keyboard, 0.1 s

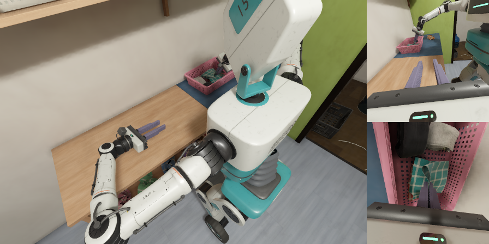R 195 712 1103, -25 84 48, -51 -54 67, 2. L -167 595 511, 68 24 69, 71 0 -70, 33. Base. Camera 773, -7 75 66, 100 9 0

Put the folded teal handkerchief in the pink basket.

R> f1 x2
